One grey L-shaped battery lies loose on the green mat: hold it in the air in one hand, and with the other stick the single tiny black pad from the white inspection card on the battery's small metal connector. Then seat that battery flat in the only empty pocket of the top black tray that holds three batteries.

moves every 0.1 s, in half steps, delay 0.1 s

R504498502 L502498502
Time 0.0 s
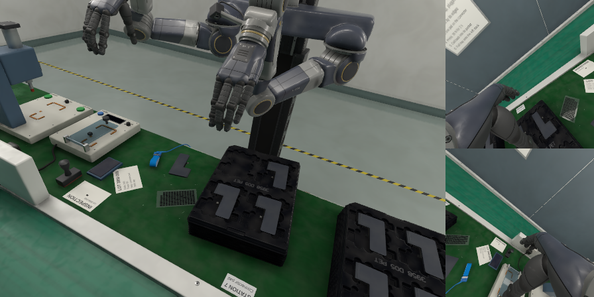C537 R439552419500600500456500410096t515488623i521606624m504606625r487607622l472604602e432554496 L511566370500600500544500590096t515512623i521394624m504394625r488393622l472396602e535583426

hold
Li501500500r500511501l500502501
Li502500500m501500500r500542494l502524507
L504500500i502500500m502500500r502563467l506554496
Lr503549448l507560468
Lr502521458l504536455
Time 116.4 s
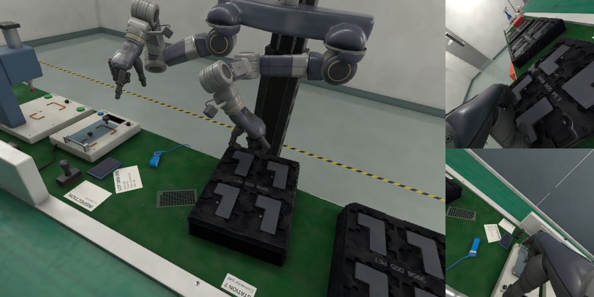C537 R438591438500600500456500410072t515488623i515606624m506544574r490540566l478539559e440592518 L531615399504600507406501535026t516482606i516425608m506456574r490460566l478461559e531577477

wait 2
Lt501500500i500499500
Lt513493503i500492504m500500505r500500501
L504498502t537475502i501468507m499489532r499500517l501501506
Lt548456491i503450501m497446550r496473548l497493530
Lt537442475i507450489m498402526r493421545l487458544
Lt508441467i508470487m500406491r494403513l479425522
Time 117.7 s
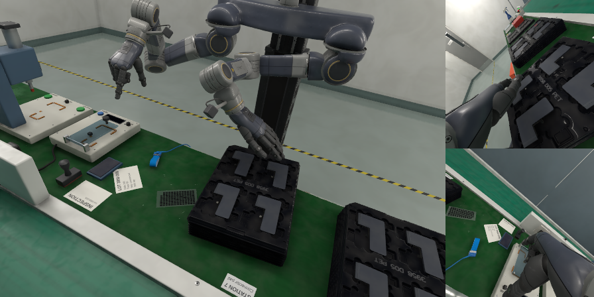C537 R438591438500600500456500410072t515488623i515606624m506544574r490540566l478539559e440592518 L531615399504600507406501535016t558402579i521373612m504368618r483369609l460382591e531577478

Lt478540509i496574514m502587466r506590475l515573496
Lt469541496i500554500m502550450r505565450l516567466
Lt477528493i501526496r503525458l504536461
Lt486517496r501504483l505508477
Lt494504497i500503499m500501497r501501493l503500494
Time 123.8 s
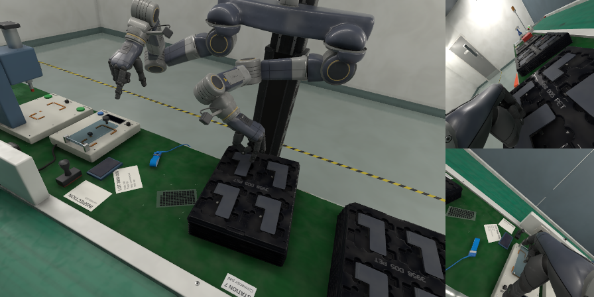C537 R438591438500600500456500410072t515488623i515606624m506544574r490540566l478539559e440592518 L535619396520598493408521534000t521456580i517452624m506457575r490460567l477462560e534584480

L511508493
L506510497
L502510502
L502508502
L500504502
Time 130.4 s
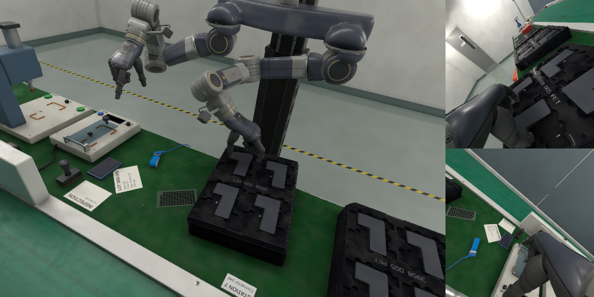C537 R438591438500600500456500410072t515488623i515606624m506544574r490540566l478539559e440592518 L530620398513599496406513530043t516494623i516416618m506457575r490460566l479461560e532581479

L504506502t500490484
L502506500t499496491i500504492e498496498
L502508500t500497495i500502498
L502508500t500498500i500503500m500500499r500500499l500500499
L502506502t500498498i500501499r500499500
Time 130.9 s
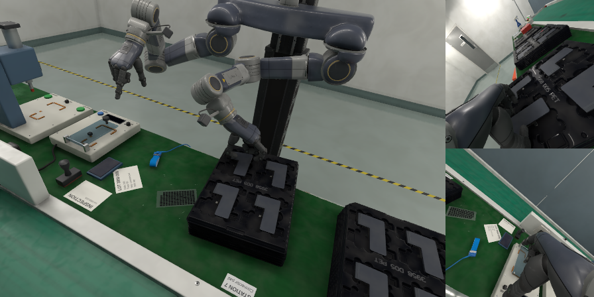C537 R438591438500600500456500410072t515488623i515606624m506544574r490540566l478539559e440592518 L530622398513599496406513530031t516485609i516422610m506457574r490460566l478461560e533581479

L502506502t500498499i500502499r500500499
Lt500496499i500504499m500500498r500500498l501500498
Lt501500500i500499500m500500501r500501500l501500500
Lt501496498i501503498m500500499r500500499l501500500
Lt500502499i500498499m500500501r500500501l500500501
Ll500500501
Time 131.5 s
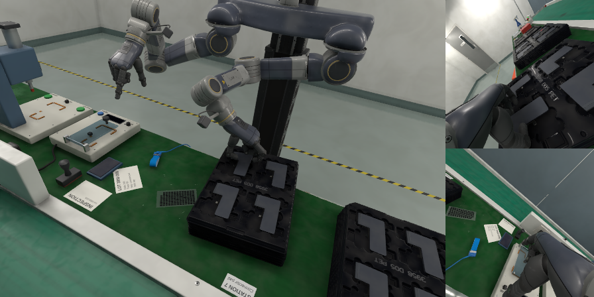C537 R438591438500600500456500410072t515488623i515606624m506544574r490540566l478539559e440592518 L530623398513599496406513530025t516481607i516425607m506457573r490460565l479461559e533582479

hold
Lt500501500
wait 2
L502504500
L502508500
L502510500
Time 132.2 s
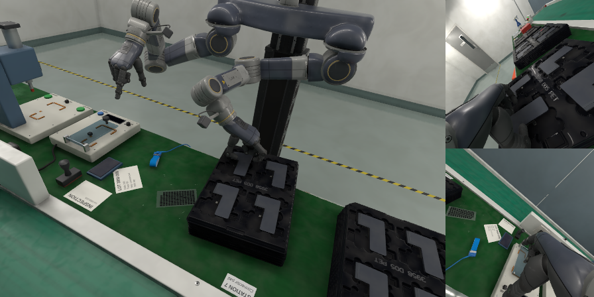C537 R438591438500600500456500410072t515488623i515606624m506544574r490540566l478539559e440592518 L530624398513599496406513530029t516484607i516423608m506457574r490460566l479461560e533582479

L502510500
L502510500
L502508502
L502506502
L502504502
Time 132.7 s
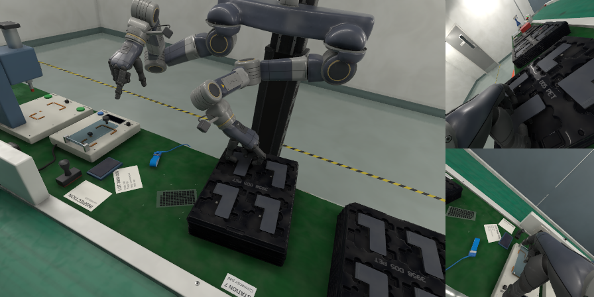C537 R438591438500600500456500410072t515488623i515606624m506544574r490540566l478539559e440592518 L530626398513599496406513530029t516484607i516423608m506457574r490460566l479461560e533584479

L502504500
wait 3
L502502502
L502500502t501497500i500503500
Lt500498500i500502500
Lt501495499i501504499m500500498r500499498l500500498
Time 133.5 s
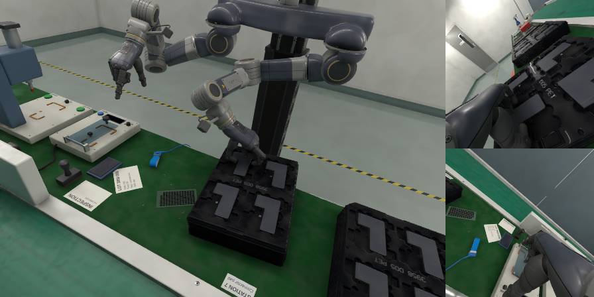C537 R438591438500600500456500410072t515488623i515606624m506544574r490540566l478539559e440592518 L530626398512599496405513530026t516482607i516425608m506457574r490460566l479461560e533584479

Lt501493498i501507498m500500497r500500497
Lt501493498i501507498m500500497r500500497l501500497
Lt501502501i500498501m500500502r500500502l500500502
Li499495502r500500502l500500502
L502502500t500505502r500500502
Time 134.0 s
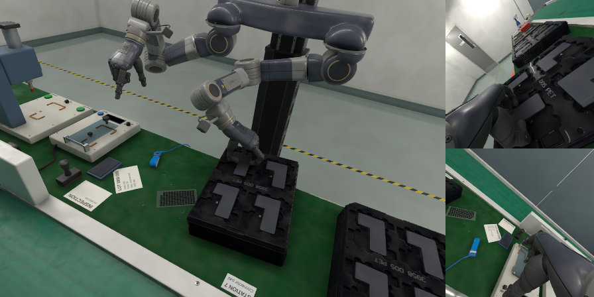C537 R438591438500600500456500410072t515488623i515606624m506544574r490540566l478539559e440592518 L530626398513599496405513530022t517479606i517427607m506457573r490460565l479461559e533584479

Lr500500501
hold
L500504502
hold
hold
Lt499502500
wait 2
L502500502t500503501
L500498502500500500500t501503501
L500498502503500506500
L500498502503500512500t500501500
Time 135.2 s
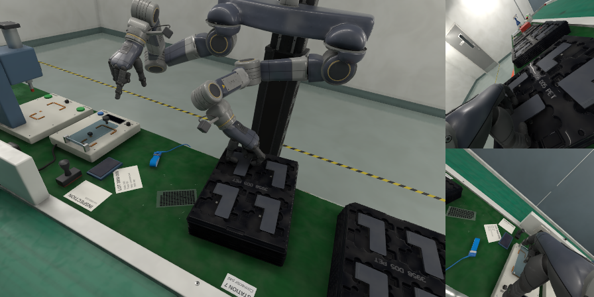C537 R438591438500600500456500410072t515488623i515606624m506544574r490540566l478539559e440592518 L530626398512599497405512530026t517482607i516426608m506457574r490460566l479461559e533583479

L500500502501500510500t499499500
L500500502500500504500t499498500e498490502
L502502502
L502502500
hold
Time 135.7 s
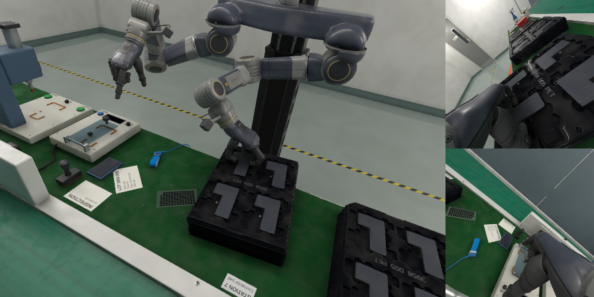C537 R438591438500600500456500410072t515488623i515606624m506544574r490540566l478539559e440592518 L529627398506600498405506530025t516481607i516426608m506457574r490460566l479461559e533582479

hold
Lt500499499
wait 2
L502502502500500504500t500501500
L502502502503500508500
L502502502503500508500
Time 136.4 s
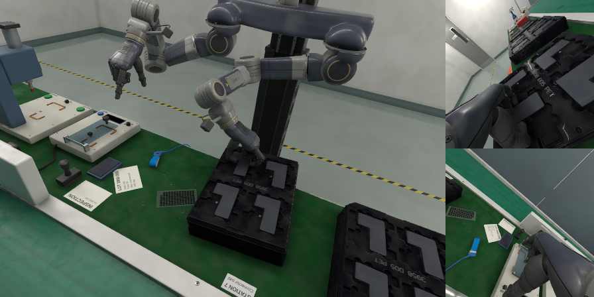C537 R438591438500600500456500410072t515488623i515606624m506544574r490540566l478539559e440592518 L529627398504600499405504530024t516481606i516426607m506457574r490460566l479461559e533581479

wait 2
Lt500499500
Lt500498500i500502500r500500499
Lt501495499i501505499m500500497r500500497l500499498
Lt501494499i501507499l501500497
L502500500t500497499i500504499m500500497r500500497l501499497
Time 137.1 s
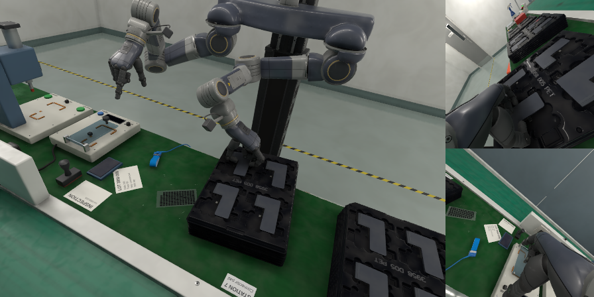C537 R438591438500600500456500410072t515488623i515606624m506544574r490540566l478539559e440592518 L529627398502600499405502530018t517476606i517429606m506457572r490460563l479460557e533581480

Lt500498500i500503500m500500497r500500497l501499498
Lt500498500i500503500m500500497r500500497l500500498
Lt501496500i501505500m500500497r500500497l500500498
Lt501496499m500500497l500500498
Lt500497499m500500497r500499498l500499498
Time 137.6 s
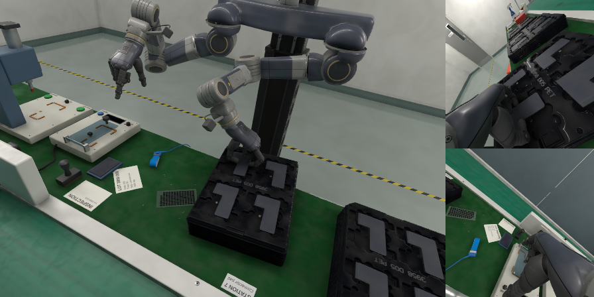C537 R438591438500600500456500410072t515488623i515606624m506544574r490540566l478539559e440592518 L529627398502600499405502530017t517476606i517430607m506456567r490460559l479460554e533581479

Lt500498499i500503499m500499498
Lt500499500i500502500m500499500r499498500
Lm500500502r499499501l500500501
Lt500500499m500501503r500500502l500501502
Li500501500m500501503r500501503l501501503
Lt500501500m500500503r500501503l501501503
Lm500500503
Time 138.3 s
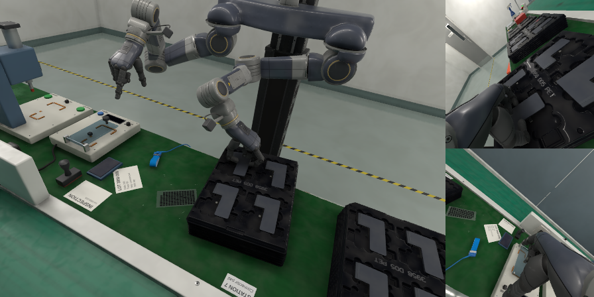C537 R438591438500600500456500410072t515488623i515606624m506544574r490540566l478539559e440592518 L529627398502600499405502530018t517476606i517430607m506457569r490459561l479460555e533581479

L502498502r500500502l500500502
L502498502500502500500i500499501m500500504r500501503l500501502
L502498502500504500500r500500502l500500502
L502498502500504500500r500500502l500500502
L502498502500504500500
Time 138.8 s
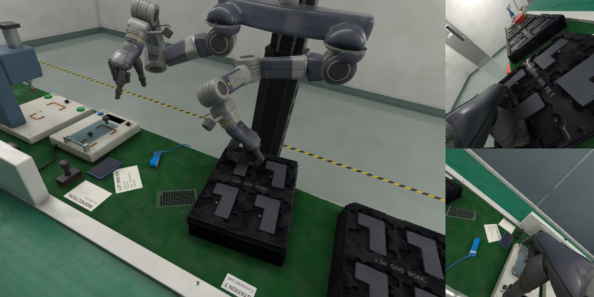C537 R438591438500600500456500410072t515488623i515606624m506544574r490540566l478539559e440592518 L529627398502600499405502532019t517477606i517429608m506457574r490460565l479461559e533581480

Lr500500501
hold
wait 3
Lt500504500i500497499
hold
hold
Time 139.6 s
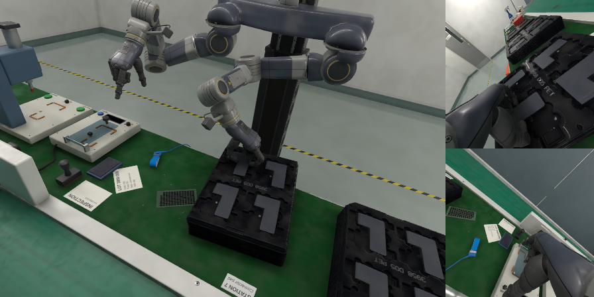C537 R438591438500600500456500410072t515488623i515606624m506544574r490540566l478539559e440592518 L529627398502600499406502533023t517480606i517426607m506457574r490460566l478461560e533581480

hold
L502496500t499501500i499499500
L502492498
L501490492
L498492482500502498500
L493494473498502496500
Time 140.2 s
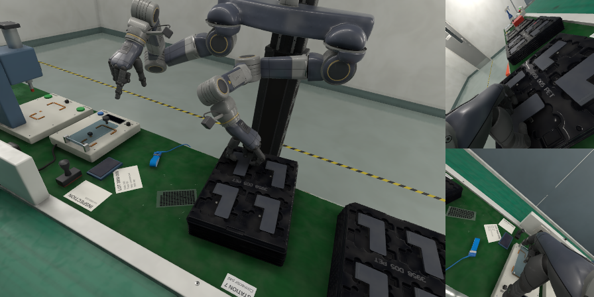C537 R438591438500600500456500410072t515488623i515606624m506544574r490540566l478539559e440592518 L529625397503600499406503533026t516481606i516425607m506457574r490460566l478461560e532581478

L490496465497500494500
L490500465497500494500e488496463
L493502469498500496500
L496504478
L499508490
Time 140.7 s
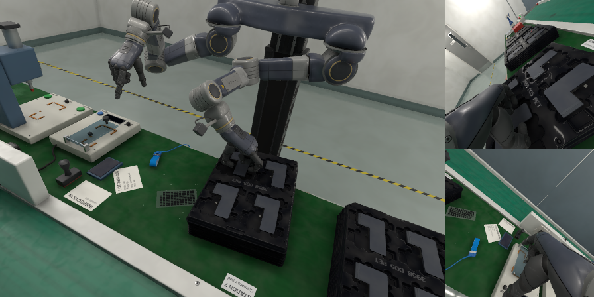C537 R438591438500600500456500410072t515488623i515606624m506544574r490540566l478539559e440592518 L526625388507600498406508534026t516481606i516425607m506457574r490460566l478461560e530580470

L502510498500500500500
L502508500
L502504500
hold
L502500502
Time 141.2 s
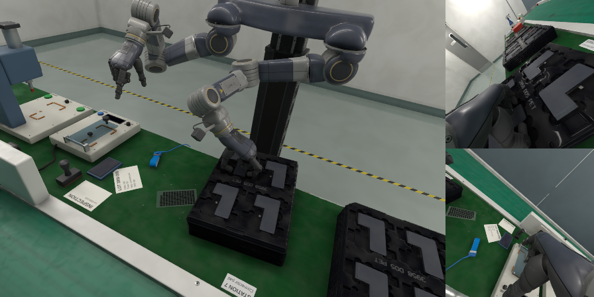C537 R438591438500600500456500410072t515488623i515606624m506544574r490540566l478539559e440592518 L526627387508600498406508534026t516481606i516425607m506457574r490460566l478461560e530581469

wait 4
L502502500
hold
hold
L504500502t501496500i501504500
hold
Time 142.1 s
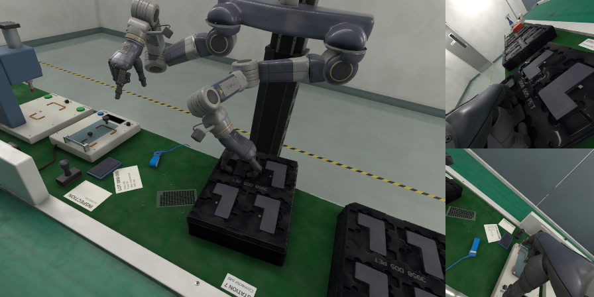C537 R438591438500600500456500410072t515488623i515606624m506544574r490540566l478539559e440592518 L526628387508600498406508534025t516481606i516425607m506457574r490460566l478461560e530582469

Li501505500
Lt500498500i500504500
Li500504500
Lt500502500i500501500
Lt500499499i500503499m500500498r500500498l501500498
Lt500495499i501505498m500500497r500500497
Lt500495499i501506498m500500497r500500497l501500497
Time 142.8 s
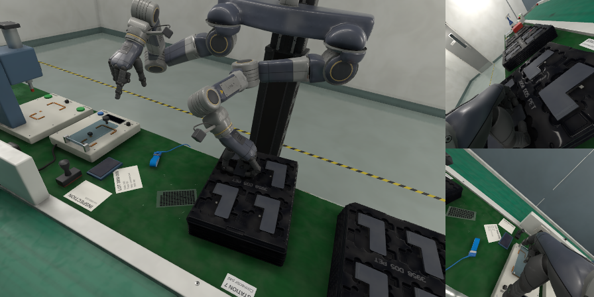C537 R438591438500600500456500410072t515488623i515606624m506544574r490540566l478539559e440592518 L526628387507600498406508533019t517478606i517431607m506456573r490460565l479461558e530582469

Lt500494499i501508498m500500497r500500497
Lt501494499m500500497r500500497l501500498
Lm500500497r500500497l500500498
Lm500500497r500500497l500500498
Lt500494498m500500497l500500498
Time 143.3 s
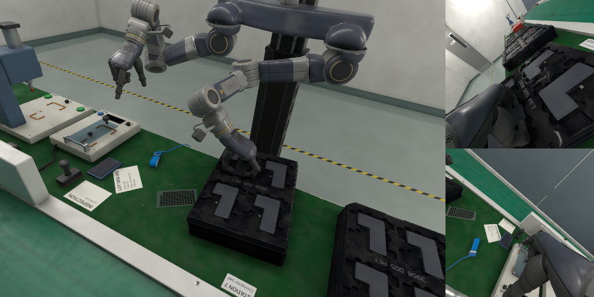C537 R438591438500600500456500410072t515488623i515606624m506544574r490540566l478539559e440592518 L526628387507600498406508533017t517476607i517432608m506456568r490460560l479461555e530582469

Lm500500497r500499497l500499498
hold
L502498500m500499498l500499498
hold
L502496502m500499498r499499499l500499499
L500496502
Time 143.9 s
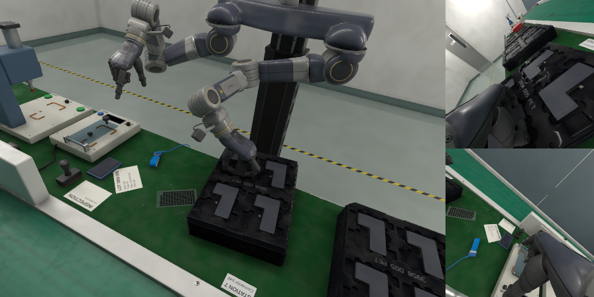C537 R438591438500600500456500410072t515488623i515606624m506544574r490540566l478539559e440592518 L526627387508600498406508534018t517476607i517432608m506455563r490459557l478459551e530582469

L500496502
L500496502r500498499
L500496504500502500500
hold
L500498502
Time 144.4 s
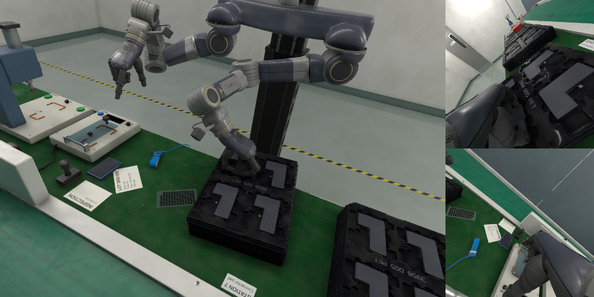C537 R438591438500600500456500410072t515488623i515606624m506544574r490540566l478539559e440592518 L526627387508600498406508534018t517476607i517432608m506455562r490457556l478459551e530582470

hold
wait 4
L502498502498498500500
L500498502498496500500
L500500502500496500500
hold
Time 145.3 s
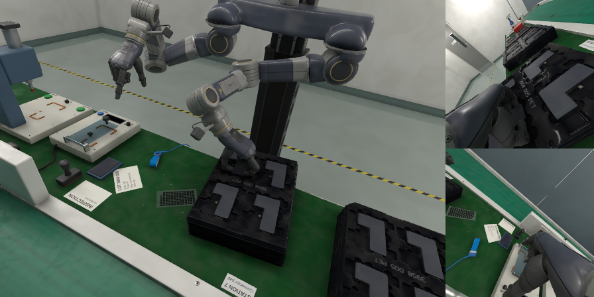C537 R438591438500600500456500410072t515488623i515606624m506544574r490540566l478539559e440592518 L525627387508600497406508532018t516476607i517432608m506455562r490457556l478459551e530582469

hold
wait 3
L502500502500500502500
L502500502500500504500
L502502502503500506500
L502504502503500506500
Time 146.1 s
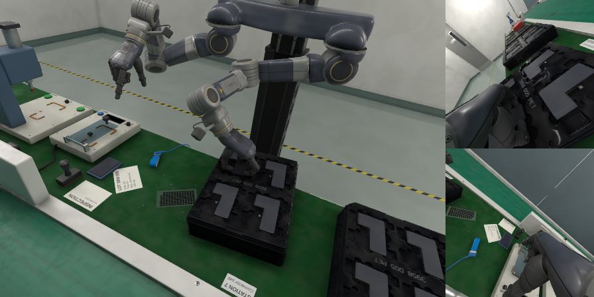C537 R438591438500600500456500410072t515488623i515606624m506544574r490540566l478539559e440592518 L525627388505600498406506532018t516476607i517432608m506455562r490457556l478459551e530581469

L502504502501500506500
L502502502501500506500
L502502502
L502502502502500504500
hold
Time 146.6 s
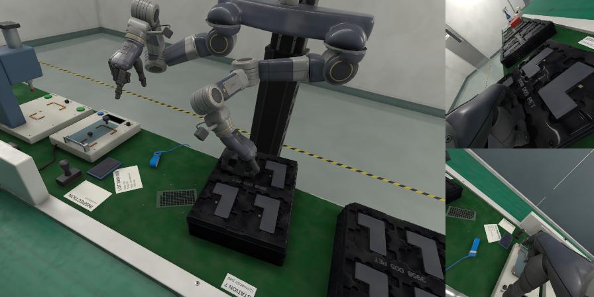C537 R438591438500600500456500410072t515488623i515606624m506544574r490540566l478539559e440592518 L525628388501600500406501533018t516476607i517432608m506455562r490457556l478459551e530581470

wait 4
Lt501497499i501504499
Lt500500501i500501500
Lt500502500i500499500
Lt499503500i499498500
Li500498500
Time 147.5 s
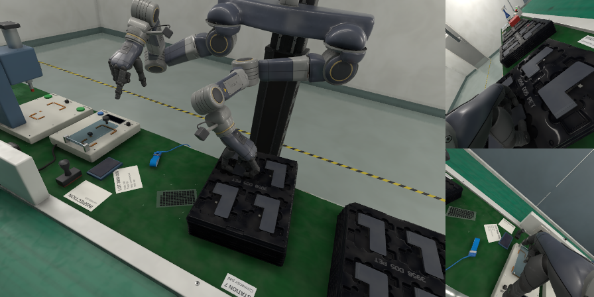C537 R438591438500600500456500410072t515488623i515606624m506544574r490540566l478539559e440592518 L525628388501600500406500533020t516477607i517430608m506455562r490457556l478459551e530580470

Lt500502500
Lt500502500i500496500
Li499496500
hold
hold
L504496500t500501500i499497500m500501505r500501502l501502502
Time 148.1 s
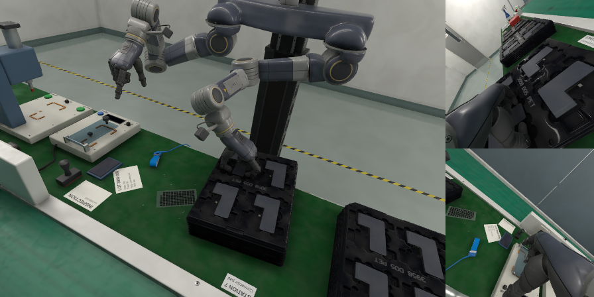C537 R438591438500600500456500410072t515488623i515606624m506544574r490540566l478539559e440592518 L525628388501600500405501533025t516481607i516426608m506455562r490457556l478459551e530581470

L502492500m500502507r500502506l501502506e498490500
L502486500i499497500m500502508r500502504e496486498
L502482502i500499500m500500506r500503504l500500503
L502476500t500503500i500498500m500499504r500502504l500500502
L502470498i500499500m500499503
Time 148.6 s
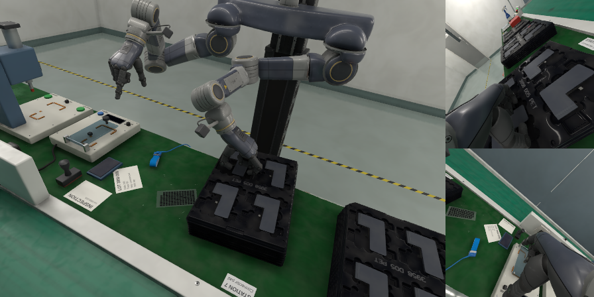C537 R438591438500600500456500410072t515488623i515606624m506544574r490540566l478539559e440592518 L525624388500600500405500533028t516483607i516422608m506457572r490461563l478461557e529578470

L499464494t499505504i499496504l500500502
L499460488r500499502
L499464486t499505507i499495507
L499470486l501500501e494478484
L499480492
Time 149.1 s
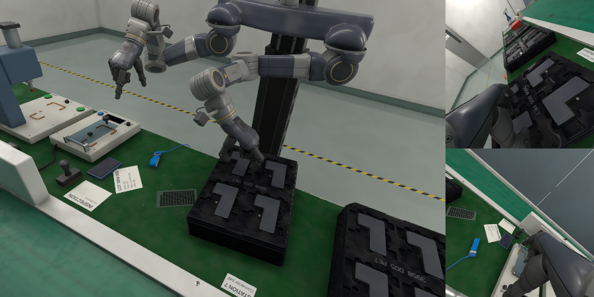C537 R438591438500600500456500410072t515488623i515606624m506544574r490540566l478539559e440592518 L524615385501600500405500533039t515490614i515416615m506456574r490460566l478461559e528573466

L500492496t500501501
L502498500
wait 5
L502500502
hold
hold
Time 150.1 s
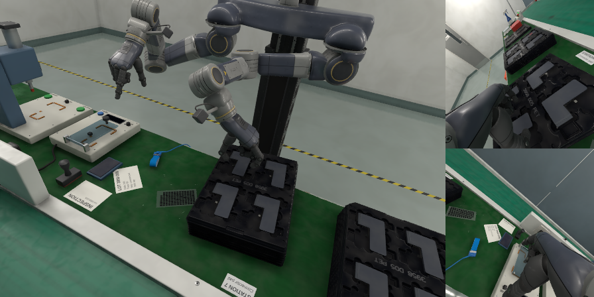C537 R438591438500600500456500410072t515488623i515606624m506544574r490540566l478539559e440592518 L524614384500600500405500533040t515491615i515416616m506456574r490460566l479461560e528572466

L502500500
hold
Lt501500500i500500501
Lt515494503i501491502m500500505r500500501
Lt541474499i503470499m499489532r500500517l500501506
Lt553452486i506458492m497446550r496473548l496494528
Lt540436469i508459484m498403527r493421545l487459543
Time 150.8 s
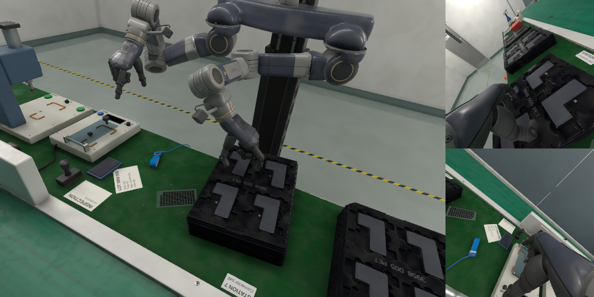C537 R438591438500600500456500410072t515488623i515606624m506544574r490540566l478539559e440592518 L524614384500600500405500533038t557467615i518385616m505442611r490458590l482460571e528572466

Lt507434462i509476486m500406492r493403513l476427523
Lt484451470m501446476r497427482l485427495
Lt487477484i503494494m501488491r500478488l496463487
Lt494497500i497506506m500508506r500497498l501489492
Lt496515511i491537524m499544520r501521513l502504503
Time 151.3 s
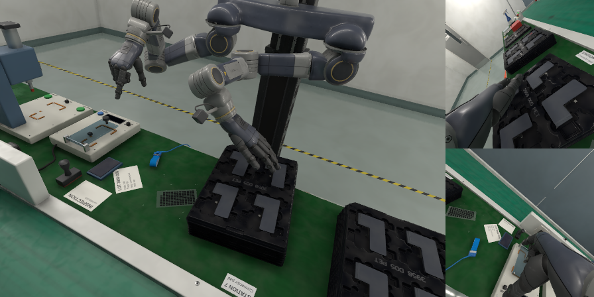C537 R438591438500600500456500410072t515488623i515606624m506544574r490540566l478539559e440592518 L524614384500600500405500533027t563399574i525361602m505354609r483363605l459383591e528572466

Lt486529515i491570527m500587502r504570509l507539514
Lt474539508i495573515m502589464r506592474l515572495
Lt467540495i500553500m502554454r506567449l515566467
Lt475529492i501527496r502524456l504536460
Li500508498r501503482l505507474
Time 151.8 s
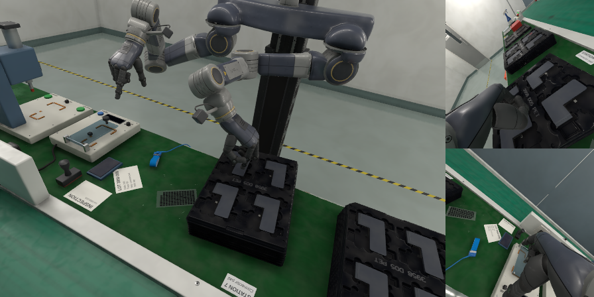C537 R438591438500600500456500410072t515488623i515606624m506544574r490540566l478539559e440592518 L524614384500600500405500533000t527450583i517447626m506456581r490460571l474461570e528572466

Lt495505498i500505499m500501494r500500495l504500491
L504500504t498502499l502500496
L507502511498500496500
L510506521497500492500l500500499
L516510535495500488500
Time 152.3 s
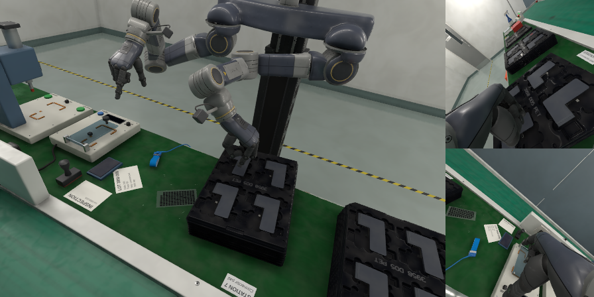C537 R438591438500600500456500410072t515488623i515606624m506544574r490540566l478539559e440592518 L525615386503600499405504532000t521456580i517452624m506457575r490460567l478462560e528574468

L519514546494500484500
L521516554494500482500e519528548
L521518552494498482500e518524542
L516520541495500486500
L513520525497500492500
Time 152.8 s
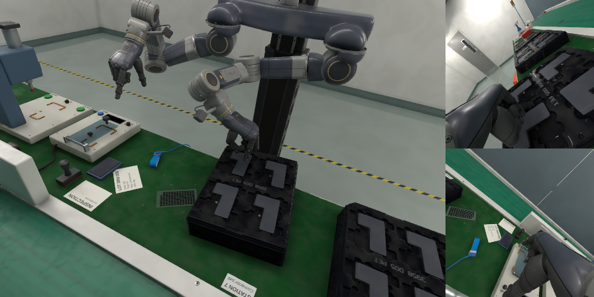C537 R438591438500600500456500410072t515488623i515606624m506544574r490540566l478539559e440592518 L530619399518598493407519532000t521456580i517452624m506457575r490460567l478462560e533582480

L507516513500500496500
L505512506
L502510502
L502508500
L502508500i500502500
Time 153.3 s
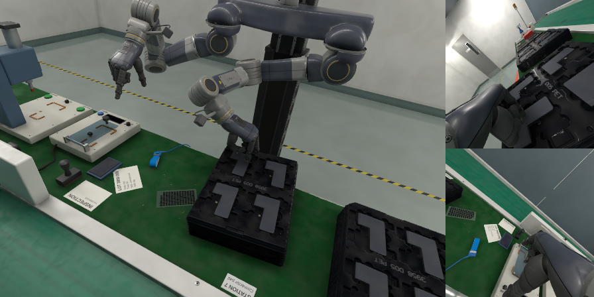C537 R438591438500600500456500410072t515488623i515606624m506544574r490540566l478539559e440592518 L531623400520598493408521532000t521456580i517452624m506457575r490460567l478462560e534585481

L502510500
Li500501500
Li500499500
hold
hold
